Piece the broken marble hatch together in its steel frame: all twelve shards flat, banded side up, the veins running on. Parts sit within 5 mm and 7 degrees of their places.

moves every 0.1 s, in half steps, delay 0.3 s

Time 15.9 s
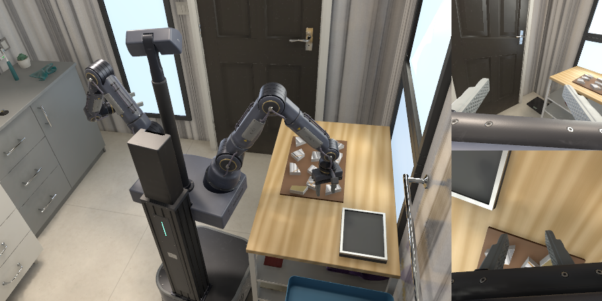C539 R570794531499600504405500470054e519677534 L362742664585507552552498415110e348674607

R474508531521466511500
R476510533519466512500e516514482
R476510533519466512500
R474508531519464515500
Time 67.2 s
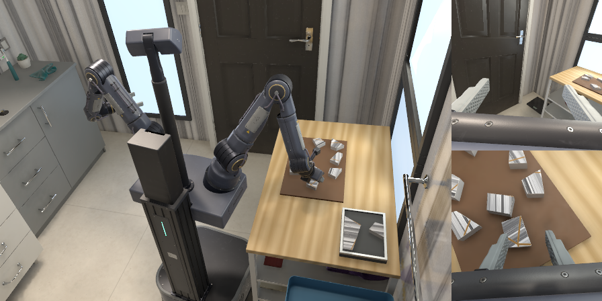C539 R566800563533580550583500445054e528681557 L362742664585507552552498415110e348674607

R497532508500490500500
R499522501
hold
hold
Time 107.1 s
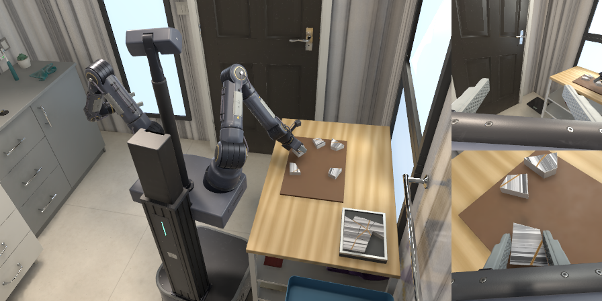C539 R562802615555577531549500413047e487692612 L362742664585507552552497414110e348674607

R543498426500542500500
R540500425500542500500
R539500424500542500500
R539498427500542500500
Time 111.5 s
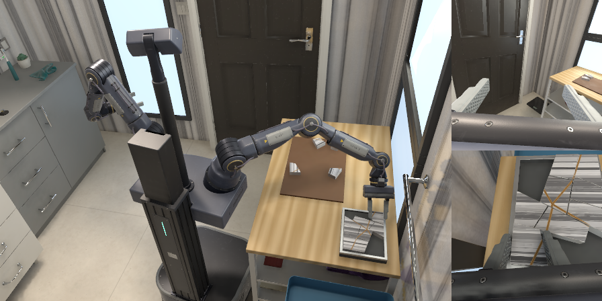C539 R619811505490577437401500515047e558734568 L363742664585507552552498415110e348674607

R499498501500500500510
R499498501500500500506
hold
R499498499
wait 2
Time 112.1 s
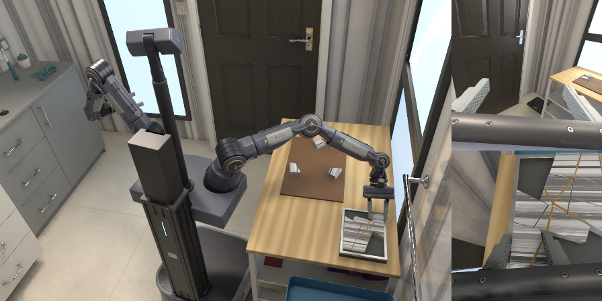C539 R619811505490577437401500515057e558734568 L362742664585507552552498415110e348674607

R499486501
R496462504500496500500
R491446519500488500516
R482446543500474500500
R477462561500464500500
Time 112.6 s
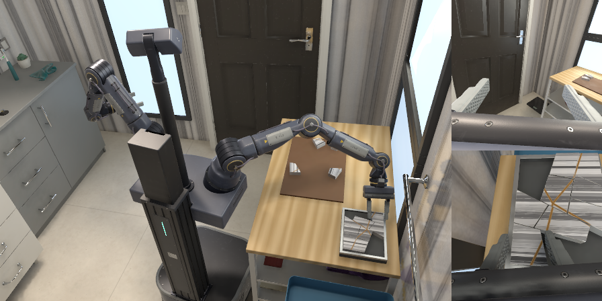C539 R619808505491577437401500515053e557732569 L363742664585507552552498415110e348674607

R473480568500460500500
R473492568500458500500
R474498570500458500500
R474498570500460500500
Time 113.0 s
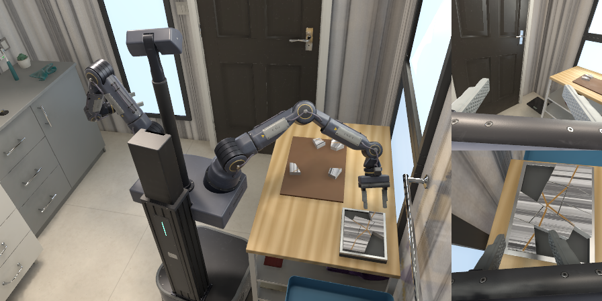C539 R616800514503577436400500496069e549717580 L362742664585507552552498415110e348674607

R473498571500458500500
R473498568500458500500
R473500568500458500500
R475500568500460500500
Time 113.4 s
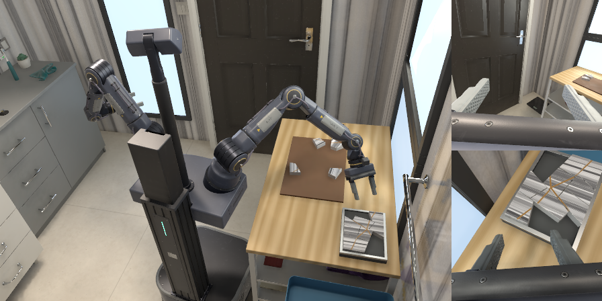C539 R611800529521577440406500467069e539706589 L362742664585507552552498415110e348674607

R474498570500460500500
R473500571500460500500
R473500571500458500500
R473500571500458500500
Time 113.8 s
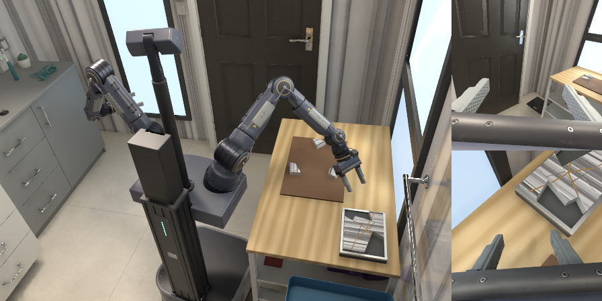C539 R606800543538577449420500440069e529700595 L362742664585507552552498415110e348674607

R474498570500458500500
R473500571500458500500
R473500571500458500500
R474504567501460501500
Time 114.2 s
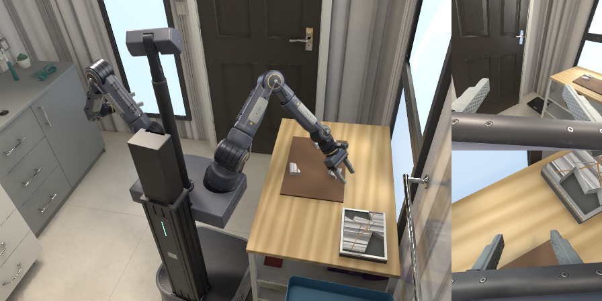C539 R600800560553577464444500417069e520696600 L362742664585507552552498415110e348674607

R474512567501460501500
R479526557500466500500
R485540538500478500500
R492536518500490500500e506532524
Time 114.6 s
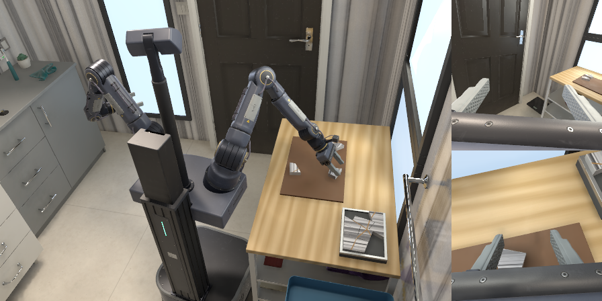C539 R595800573560577479467500406069e513694603 L362742664585507552552497415110e348674607

R497520503
hold
hold
hold
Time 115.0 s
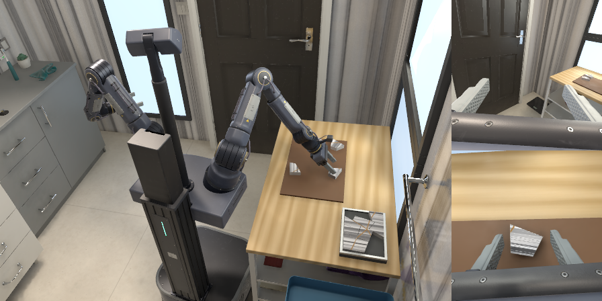C539 R592807580562577487480500402069e512700609 L362742664585507552552498415110e348674607

R513516496
R526530496
R522534494
R509522498
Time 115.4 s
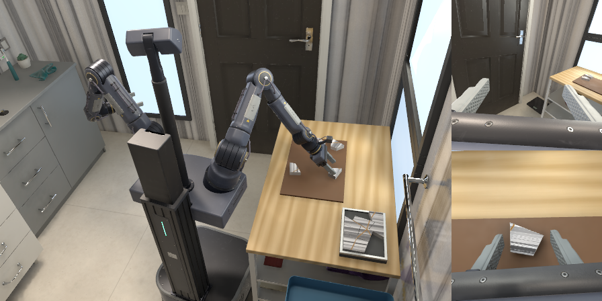C539 R592807580562577487480500402069e513701609 L362742664585507552552497415110e348674607

hold
hold
hold
R500500497500498500460
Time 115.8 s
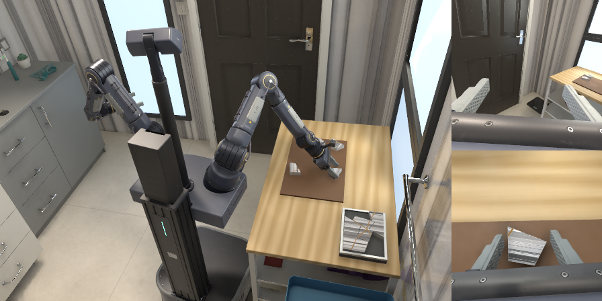C539 R596813579562577487480500402069e517706611 L362742664585507552552498415110e348674607

R500500497500498500460
R500500497500500500460
R500498500
R500498500501500499460
R500498500501500499490
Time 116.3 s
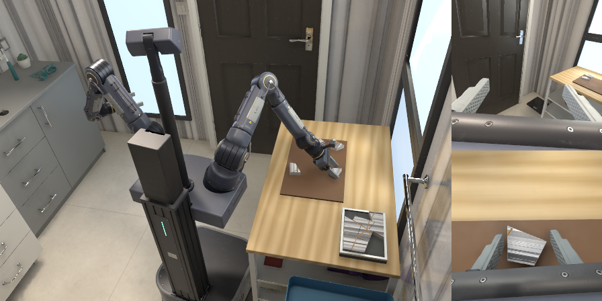C539 R596813579562577487481500402069e517706610 L362742664585507552552498415110e348674607

R499490499500500500490
R499472499500500500490
R501452489500504500500
R503434473501514501500
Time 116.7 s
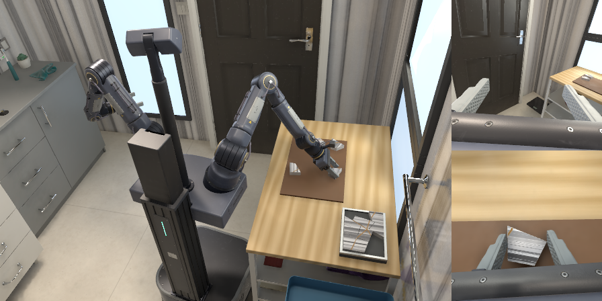C539 R596813579563577487480500402059e517706610 L362742664585507552552498415110e348674607

R508438455501524501500
R510458440500534500500
R512480427499540499500
R512492427500542500500
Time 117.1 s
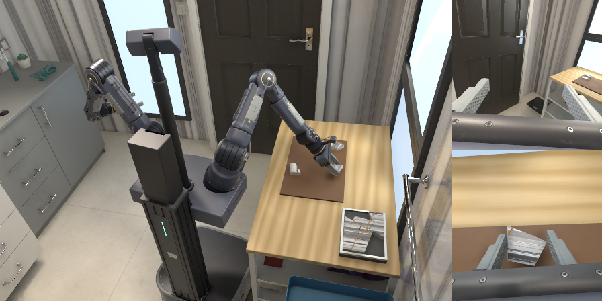C539 R596803576561577484475500403059e515695602 L362742664585507552552498415110e348674607

R512498424500544500500
R512500427500542500500
R509500424500542500500
R511498425500542500500
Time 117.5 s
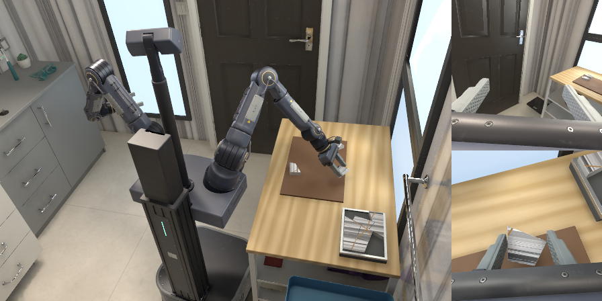C539 R598799563555577468449500414059e519695599 L362742664585507552552497415110e348674607

R511498428500542500500
R511498428500540500500
R509498427500542500500
R509498427500542500500e539526481
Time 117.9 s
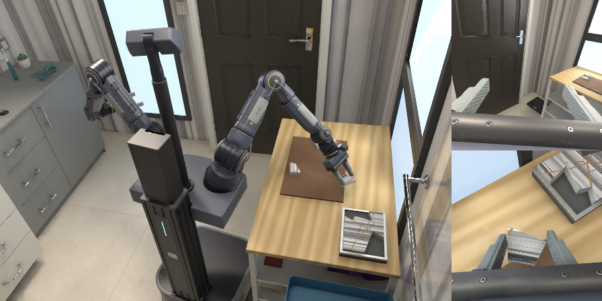C539 R601799546541577451423500436059e526698596 L362742664585507552552498414110e348674607

R509498427500542500500
R509498430500540500500
R509498427499540499500
R509500427500542497500
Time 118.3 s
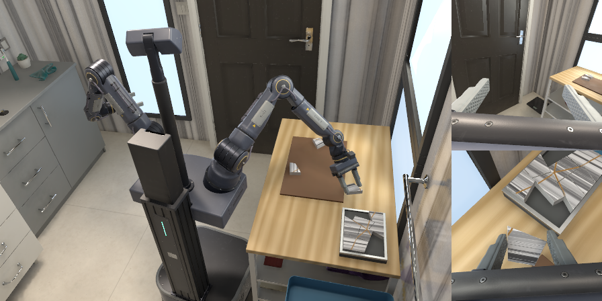C539 R603799533526577442409500458059e535703591 L362742664585507552552498414110e348674607

R509504432501538499500
R507506439500536500500
R505512452500528500500
R504518469500518500500
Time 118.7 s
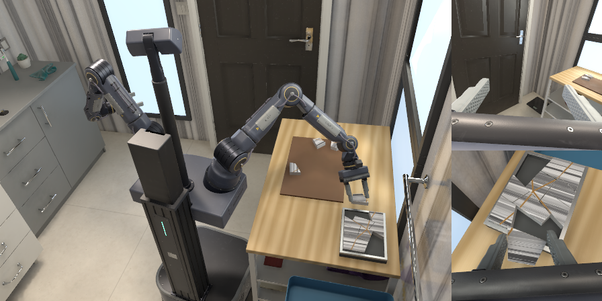C539 R605800518509577437401500486059e544710584 L362742664585507552552498414110e348674607

R501516483500508500500
R499508493
hold
hold
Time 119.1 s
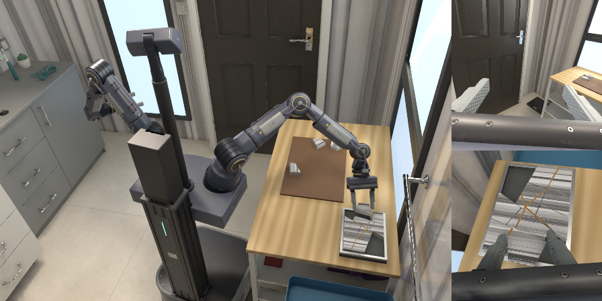C539 R606803510497577436400500504059e549716579 L362742664585507552552498414110e348674607

hold
R500506500
R500514500
R500518497
R500516494
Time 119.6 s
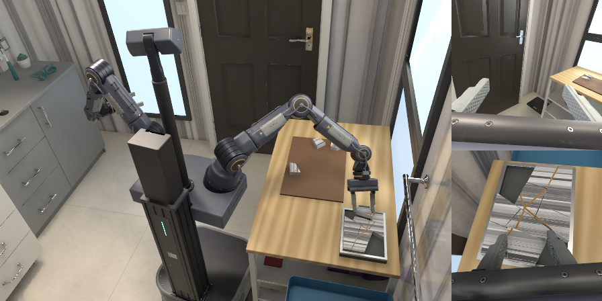C539 R606804509497577436400500504059e550717579 L362742664585507552552498415110e348674607

R500514494
R500512497
hold
hold
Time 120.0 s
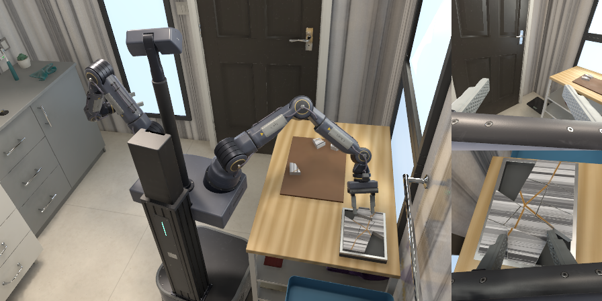C539 R606807509497577436400500504059e551719578 L362742664585507552552498415110e348674607

R499498499
hold
R499498499500500500510
R497498500500500500506
hold
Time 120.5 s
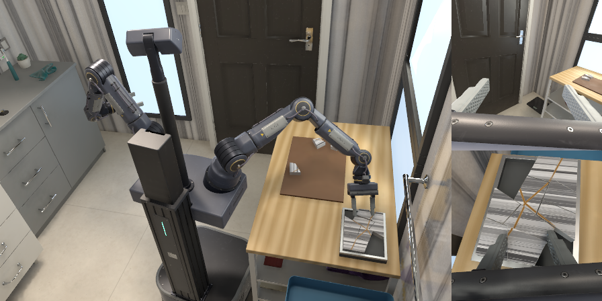C539 R606809509497577436400500504059e551720578 L362742664585507552552498415110e348674607

hold
R500496500
R500478506
R498460515500498500500e484476515
R498454548499492499500
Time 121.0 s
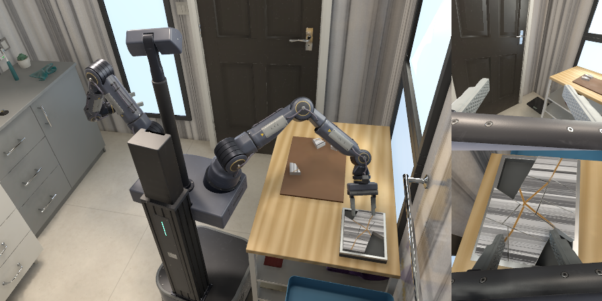C539 R606809509497577436400500504065e551720578 L362742664585507552552498415110e348674607

R495462583499486499500
R496476609499482499497
R494488616499482501500
R496496620499482501500
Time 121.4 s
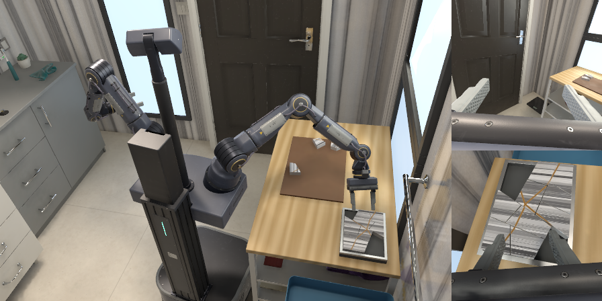C539 R606802516500577436400500500065e546714584 L362742664585507552552498415110e348674607

R496498620499482501500e455500560
R494500621497480500500
R494500621499480499500
R496498620499480499500
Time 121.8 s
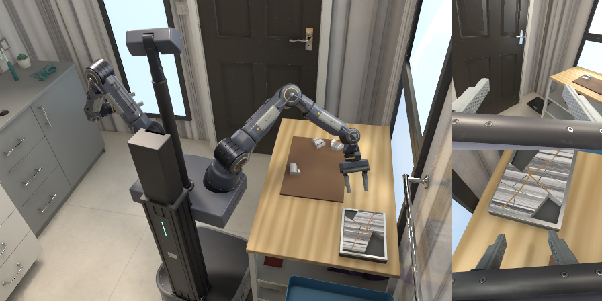C539 R606799539508576436401500487062e537712596 L362742664585507552552498415110e348674607

R496498620500482500500
R496500623499482501500e463518542
R496500620497482500500
R496500620499480499500
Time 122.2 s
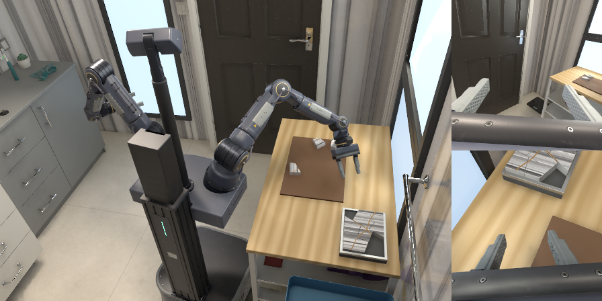C539 R605799564518575436404500473062e528713606 L362742664585507552552498415110e348674607

R496498620499480499500
R496498620500480500500
R494500621500480500500
R496500617499482499500e485542528
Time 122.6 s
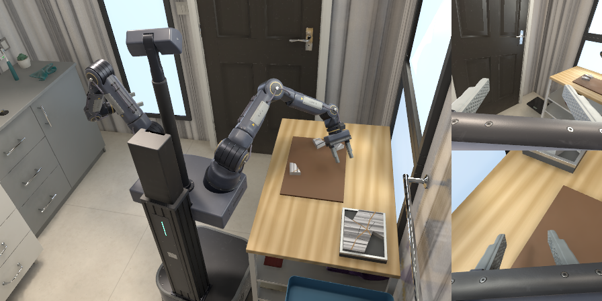C539 R604799589526574438408500461062e522717614 L362742664585507552552498415110e348674607

R497502619499482499500e489552526
R496512612499482499500
R497522600500482500500
R498532566500488500500
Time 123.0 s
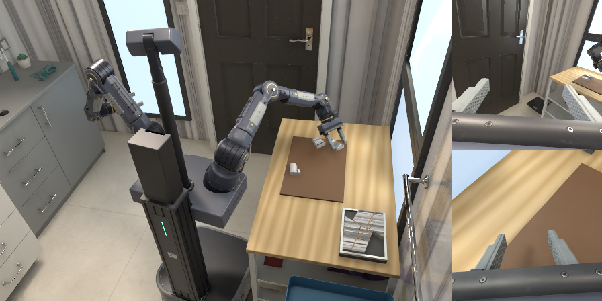C539 R603799614535573441414500449062e518725619 L362742664585507552552498415110e348674607

R500536535500494500500
R500526508
hold
R501500499
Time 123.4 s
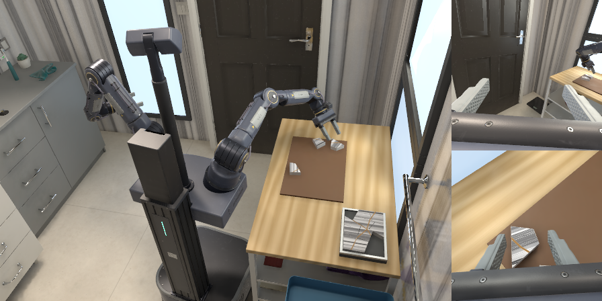C539 R603805632541573445420500441062e520736621 L362742664585507552552497415110e348674607

hold
hold
R508516485
R515530475
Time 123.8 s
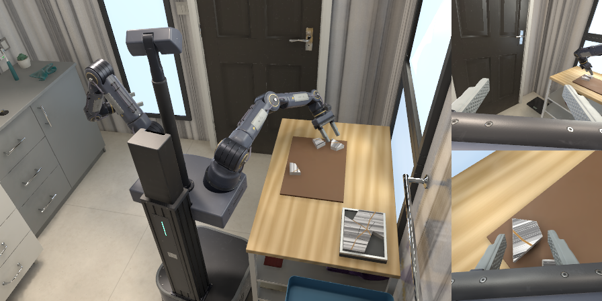C539 R603807633541573445420500440062e520738621 L362742664585507552552498415110e348674607

R512534478
R503522492
hold
hold
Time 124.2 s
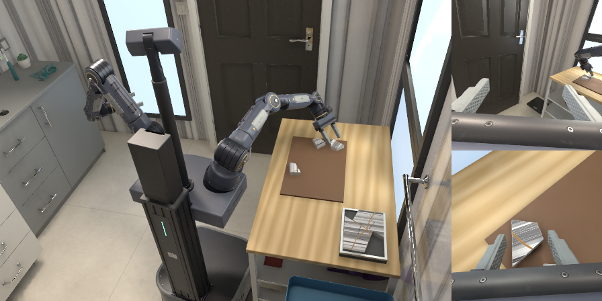C539 R605811630541573445420500440062e522740620 L362742664585507552552498415110e348674607

hold
R501498499500500500460
R501500499500500500460
R500500497500500500460
hold
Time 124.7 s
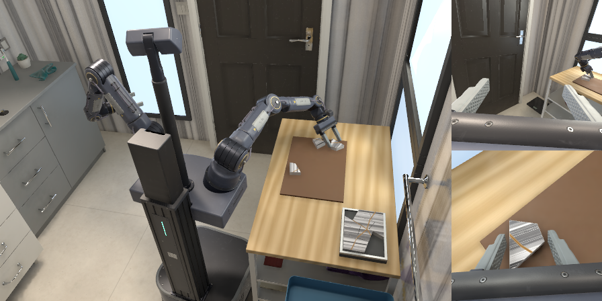C539 R605813630541573445420500440062e522740620 L362742664585507552552498415110e348674607

hold
R499498499500500500460
R499498499500500500490
R499498499500500500490
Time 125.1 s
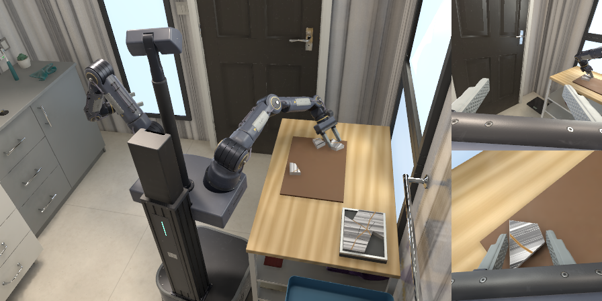C539 R605813630541573445420500440053e522741620 L362742664585507552552498415110e348674607

R500484497500500500490
R500458497
R502438482501494499500
R504436453501482499500
R505446425500472500500
R506466403500466500500e458402487
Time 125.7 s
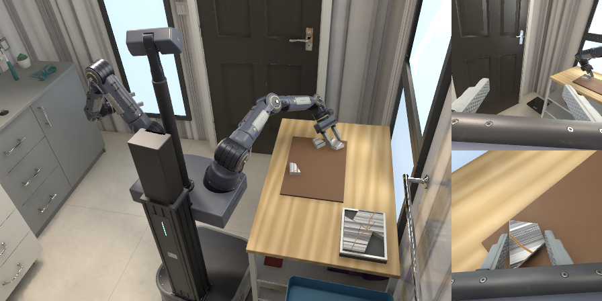C539 R605808630541573445420500440053e520734620 L362742664585507552552498415110e348674607

R505486390500462500500
R506494381499460499500
R506498384499458499500
R507500383499458501500
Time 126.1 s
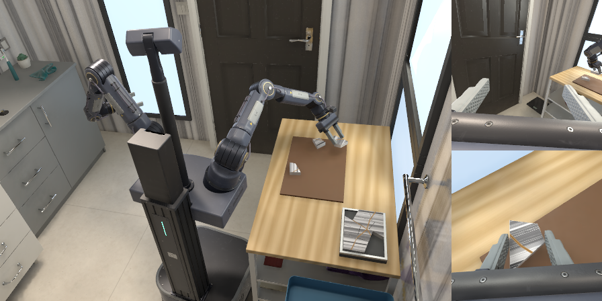C539 R606799614552573455434500425052e512713618 L362742664585507552552498415110e348674607

R505500387499458501500
R505500387500460500500
R506500384500458500500
R507498388500458500500
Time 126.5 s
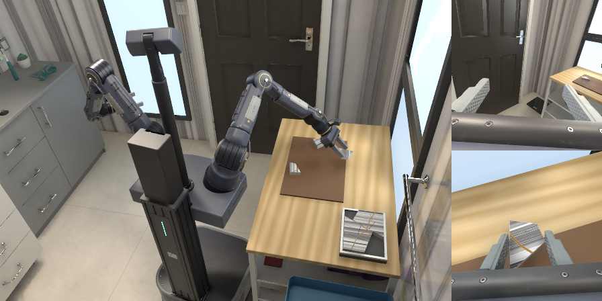C539 R608799591562573471459500409052e514702609 L362742664585507552552498414110e348674607

R507498388500458500500e565478414
R507498388501460499500e568484403
R505498387501458499500
R505498390500458500500
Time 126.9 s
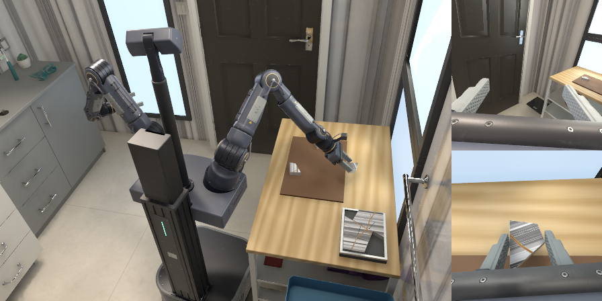C539 R609799568568573491488499401052e526697595 L362742664585507552552498414110e348674607

R505498387500458500500
R505498390500458500500
R504498386500458500500
R503498387500460500500
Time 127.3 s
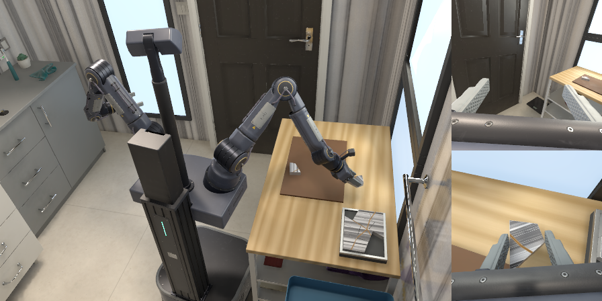C539 R610799545568573511517500401052e539697574 L362742664585507551552498414110e348674607

R503498387500460500500
R503498384500458500500
R503498384501458499500
R503498387501458499500
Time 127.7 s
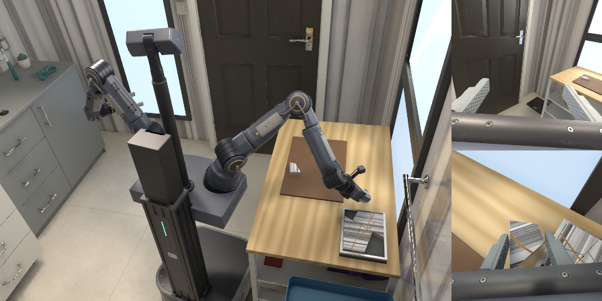C539 R611799523561573531545500411052e550707556 L362742664585507551552498414110e348674607

R502500390499460499500
R502502393499462499500
R502504401500464497500
R502514422501472499500
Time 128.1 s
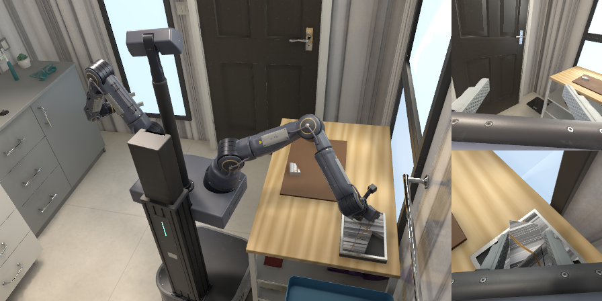C539 R612799499549573548570501428052e556723532 L362742664585507551552498414110e348674607

R501520445500480500500
R501514475499490499500
hold
hold
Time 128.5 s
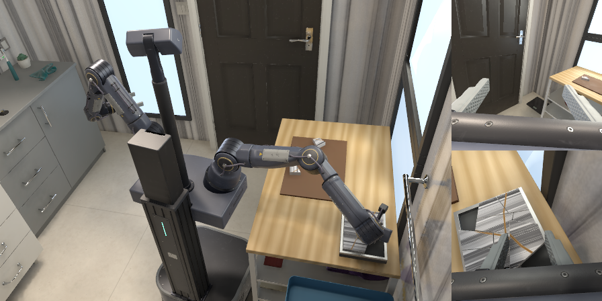C539 R612802481536573558584501446052e551739510 L362742664585507551552498414110e348674607

hold
hold
hold
hold
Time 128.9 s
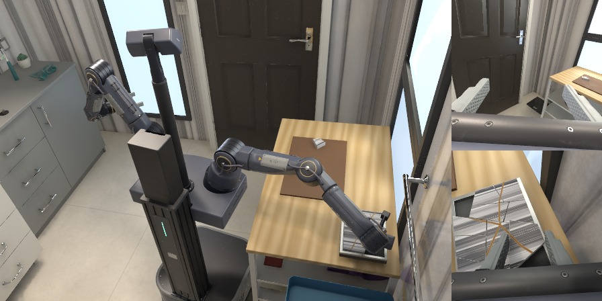C539 R612804479535573559586500448052e551741508 L362742664585507552552498415110e348674607

R500496503
hold
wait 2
R499506501501500499500
R500516503
